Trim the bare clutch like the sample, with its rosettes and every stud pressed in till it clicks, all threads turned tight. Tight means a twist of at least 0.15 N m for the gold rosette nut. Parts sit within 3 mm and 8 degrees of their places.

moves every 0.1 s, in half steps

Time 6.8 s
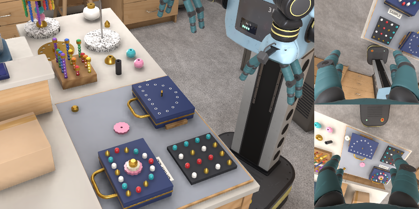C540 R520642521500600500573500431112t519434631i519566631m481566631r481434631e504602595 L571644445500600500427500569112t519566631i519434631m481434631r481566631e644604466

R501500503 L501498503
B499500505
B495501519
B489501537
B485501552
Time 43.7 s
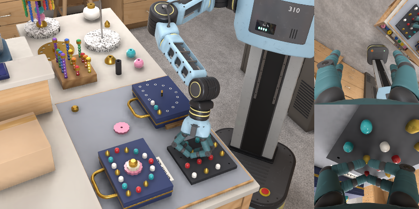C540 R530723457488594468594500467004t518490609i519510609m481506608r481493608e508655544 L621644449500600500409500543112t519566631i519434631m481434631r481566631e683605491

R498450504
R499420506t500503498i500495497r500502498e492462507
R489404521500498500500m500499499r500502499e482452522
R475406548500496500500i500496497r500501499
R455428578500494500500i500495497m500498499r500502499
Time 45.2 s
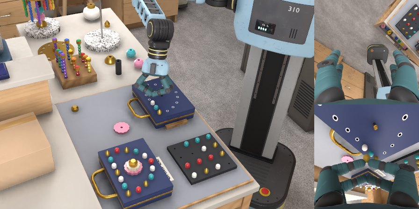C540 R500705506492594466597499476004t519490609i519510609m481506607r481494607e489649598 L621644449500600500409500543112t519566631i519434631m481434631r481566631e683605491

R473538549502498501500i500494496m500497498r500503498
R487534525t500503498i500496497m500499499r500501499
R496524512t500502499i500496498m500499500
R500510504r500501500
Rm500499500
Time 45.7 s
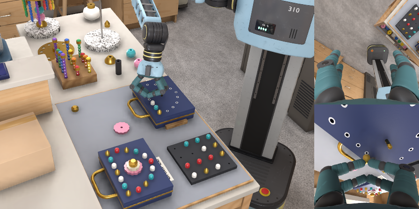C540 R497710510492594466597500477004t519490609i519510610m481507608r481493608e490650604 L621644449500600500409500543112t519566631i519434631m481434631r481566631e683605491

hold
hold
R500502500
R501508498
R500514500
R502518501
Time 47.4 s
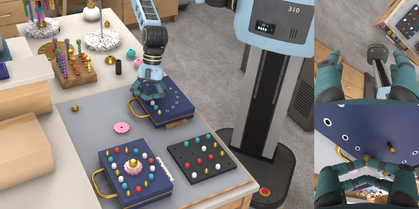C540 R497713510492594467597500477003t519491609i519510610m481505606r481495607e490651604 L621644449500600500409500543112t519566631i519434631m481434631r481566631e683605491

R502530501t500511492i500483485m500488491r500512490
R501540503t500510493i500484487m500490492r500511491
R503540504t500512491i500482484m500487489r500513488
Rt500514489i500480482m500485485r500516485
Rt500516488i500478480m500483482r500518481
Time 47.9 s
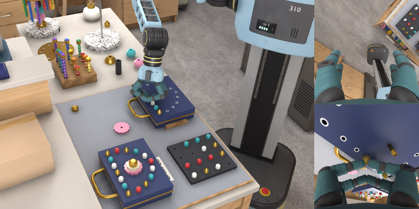C540 R497714510492594467597501477004t519490607i519510607m481505607r481495607e490651603 L622644449500600500409500543112t519566631i519434631m481434631r481566631e683605491

Rt500517487i500477478m500481479r500519479
R500530504t500518485i500476475m500480477r500520476
R500528504t500514490i500480483m500484484r500517483
R500516504t500505497i500492495m500494495r500507495
R500500504t500499500i500501500m500501500r500499500
R502478501t500497501i500504501m500503500r500497500
R507458495t500495501i500506501m500505500r500495500e498488499
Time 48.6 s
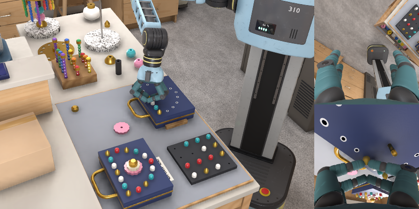C540 R497714510492594468597500477006t519489606i519511606m481507607r481493608e490651603 L621644449500600500409500543112t519566631i519434631m481434631r481566631e683605491

R529448470497502501500t500490502i500510502m500511501r500488501e492482467
R554452443t500494502i500506502m500511502r500489501e493480431
R572470418499504502500i500504501e492482397
R581486404500506500500e498486377
R585494400498506499500r500498500e508488371
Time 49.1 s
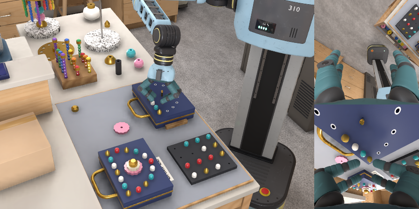C540 R505707500491594467597500475022t519481609i519519608m481518609r481482609e489648589 L621644449500600500410500543112t519566631i519434631m481434631r481566631e683605491

R587498401498506499500m500501500
R589498402497506501500
R589498402497506501500
R590500400498506499500
R589504402498506499500
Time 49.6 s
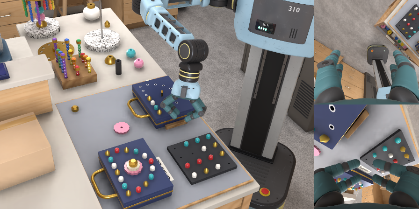C540 R525706477490594468596500470022t519481609i519519609m481519609r481481609e495646563 L621644449500600500410500543112t519566631i519434631m481434631r481566631e683605491

R583520408498506499500e565504387
R573542419498506499500e563516404
R553564442
R531578466
R511576488
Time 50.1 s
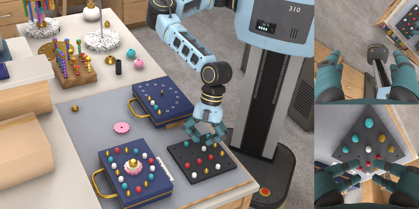C540 R539715462489594469594500467022t519481609i519519609m481519609r481481609e507650545 L621644449500600500410500543112t519566631i519434631m481434631r481566631e683605491

R501562498497500501500
R499540502
hold
R501506503500500500500
hold
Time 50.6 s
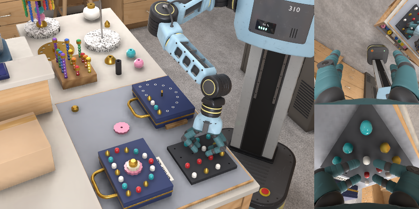C540 R539724461489594468594500467022t519481609i519519609m481519609r481481609e508654544 L621644449500600500409500543112t519566631i519434631m481434631r481566631e683605491

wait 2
R499502502t500505500i500496500m500495500r500505500
R499504502
Rt500505500i500496500m500495500r500505500
Rt500505500i500496500m500495500r500505500
R501502503t500505500i500496500m500495500r500505500
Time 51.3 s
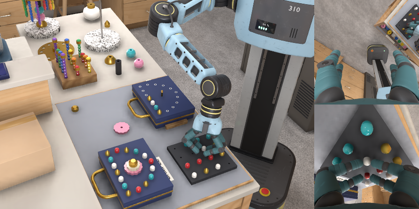C540 R539724461489594468594500467012t519487609i519515608m481514609r481486609e508654544 L621644449500600500409500543112t519566631i519434631m481434631r481566631e683605491

Rt500503500i500498500m500495500r500505500
Rt500499500i500501500m500495500r500505500
Rm500495500r500505500
Rm500495500r500505500
Rt500501500i500499500m500500499r500500499
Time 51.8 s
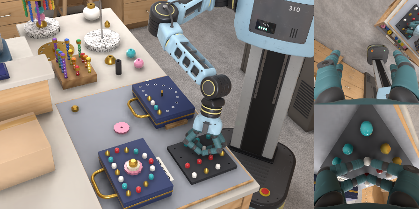C540 R539724461489594468594500467011t519488608i519515608m481507609r481493609e508654544 L621644449500600500409500543112t519566631i519434631m481434631r481566631e683605491

Rt500503499i500496498m500498497r500502497
Rt500504498i500494497m500496496r500504496
Ri500494497m500495496r500505496
Rt500504498i500494497
R501492503
R499482502
R499458502
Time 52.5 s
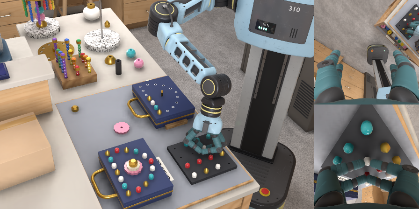C540 R539723461489594468594500467008t519489608i519514608m481506607r481494607e508654544 L621644449500600500409500543112t519566631i519434631m481434631r481566631e683605491

R498434504
R493408514500492500500
R481396528500484500500
R459414558500472500500e453458566
R439442583500466500500
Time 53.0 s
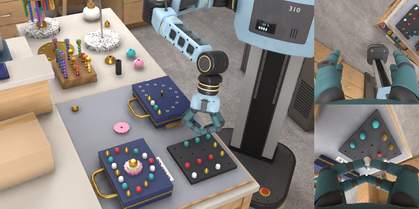C540 R535706467492594467597500476008t519489608i519514608m481506607r481494607e503647549 L621644449500600500409500542112t519566631i519434631m481434631r481566631e683605491

R424472603500462500500
R418488611500460500500
R416496614500458500500
R417500617503458499500
R418500615503458499500
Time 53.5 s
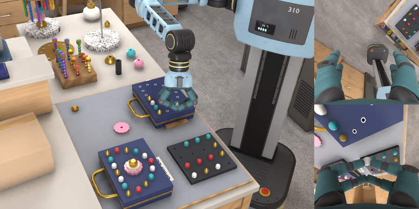C540 R518703489502594465600500505008t519490608i519514608m481506607r481494607e491647577 L621644449500600500409500543112t519566631i519434631m481434631r481566631e683606491

R418500615503458499500
R418502615502460501500
R420504612502460501500
R428516600502466501500
R439530583500474500500
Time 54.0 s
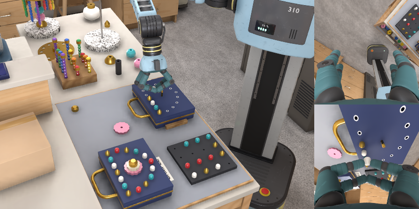C540 R502704511511594467595500532008t519490608i519514608m481506607r481494607e490650604 L621644449500600500409500543112t519566631i519434631m481434631r481566631e683606491

R459544558500484500500
R478546534
R493534514
R499516506502500501500
hold
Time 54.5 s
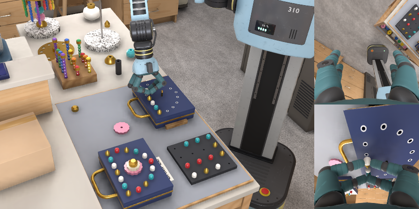C540 R498712516513594468593500537008t519490608i519514608m481506607r481494607e492651610 L621644449500600500409500543112t519566631i519434631m481434631r481566631e683606491

hold
R502500501
hold
R500502500e498488495 Le502490496
R498506499
R498512499
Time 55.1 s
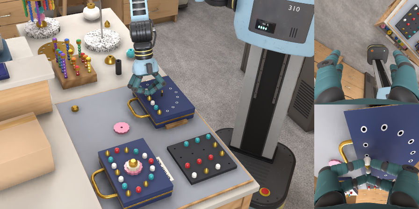C540 R497712516512594468593500537008t519490608i519514608m481506607r481494607e492650610 L621644449500600500410500543112t519566631i519434631m481434631r481566631e683604491

R500518500
R502518501
hold
hold
hold
hold
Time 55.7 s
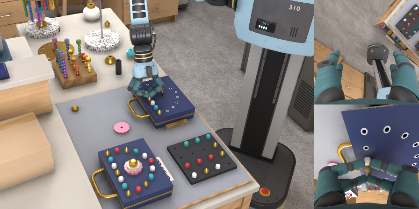C540 R497715516512594468593500536007t519490608i519513608m481506607r481494607e492650609 L621644449500600500409500543112t519566631i519434631m481434631r481566631e683604491

Rt500505497i500492495m500493495r500507495
R503500504t500510492i500483487m500485487r500515487
Rt500516485i500477476m500479476r500521476
R503500504t500516484i500476474m500478473r500522473
R503516504t500517485i500477475r500522474
R503532504
R503534504
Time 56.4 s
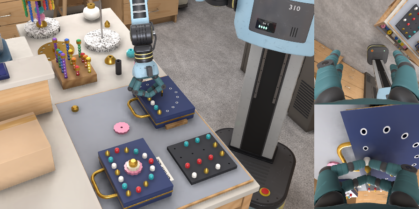C540 R498715516512594468593501536004t519491607i519511606m481504607r481496607e492650609 L621644449500600500410500543112t519566631i519434631m481434631r481566631e683604491

Rt500517484
hold
hold
hold
Rt500517487i500477478
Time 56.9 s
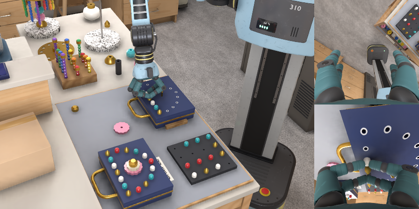C540 R498716516511595469593501537004t519491605i519511605m481504607r481496607e491650608 L622644449500600500409500543112t519566631i519434631m481434631r481566631e683604491

R502520505t500509494i500487490m500487488r500513488
R502506505t500500499i500500499m500499500r500499500
R503486504t500498500i500502500m500502500r500498500
R504462502t500496500i500504501m500504500r500496500
R515448485496494498500t500492501i500508502m500512500r500489500
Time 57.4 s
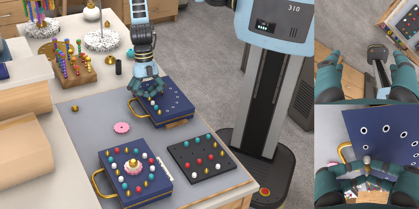C540 R498713516512594469593500536012t519487606i519514605m481508608r481491607e492650609 L621644449500600500410500543112t519566631i519434631m481434631r481566631e683604491

R535444458498482499500t500493502i500508503m500512501r500489501
R555458427498470499500t500496502i500503503
R566476410498460499500i500501502
R572490404500454500500e487494385
R573496403498452499500t500500501i500500501r500499501e494494380
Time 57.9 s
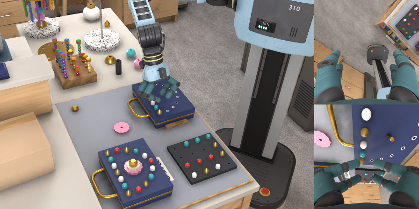C540 R508707503519594472584499555023t519481608i519519608m481519609r481482609e489649594 L621644449500600500410500543112t519566631i519434631m481434631r481566631e683604491

R573496403497452501500
R574498405497454501500m500501500
R574498405499454502500
R572500404500454500500
R570510408498452499500
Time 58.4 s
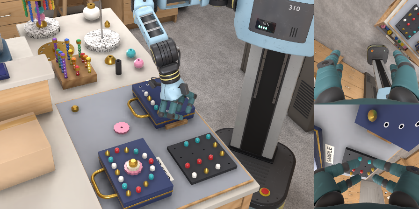C540 R523706483527594480560499580023t519481609i519519609m481520609r481481609e493649569 L621644449500600500410500543112t519566631i519434631m481434631r481566631e684604491

R566528415498452499500
R554550431497458501500
R536572456497466501500
R518580478497476501500
R507574495
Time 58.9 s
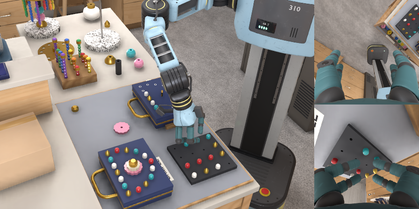C540 R534718470532594489534499594023t519481609i519519609m481520609r481481609e502655551 L621644449500600500410500543112t519566631i519434631m481434631r481566631e684604491

R502554501
hold
hold
hold
hold
R499504502t500505500i500495500m500495500r500505500
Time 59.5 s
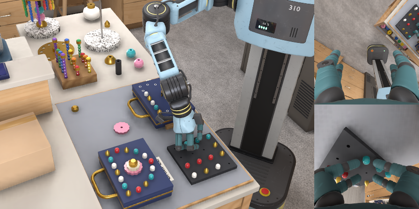C540 R534724470532594489533500594023t519481609i519519609m481520609r481481609e503658550 L621644449500600500409500543112t519566631i519434631m481434631r481566631e684604491

R499506502
Rt500505500i500495500m500495500r500505500
Rt500505500i500495500m500495500r500505500
Rt500505500i500495500m500495500r500505499
Rt500499500i500501500m500495500r500505499
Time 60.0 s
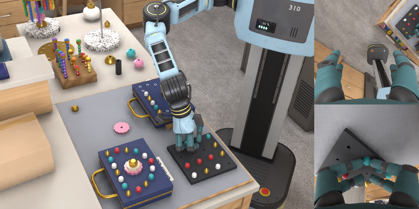C540 R533724469532594489533500594010t519488609i519514609m481513609r481487609e503658550 L621644449500600500409500543112t519566631i519434631m481434631r481566631e684604491

Ri500501500m500495500r500505500
Rm500495500r500505500
Rm500495500r500505500
Ri500499500m500500499r500500499
Rt500502499i500497499m500498498r500502498
Rt500504498i500495497m500496496r500504496
Ri500494497m500495496r500505496
hold
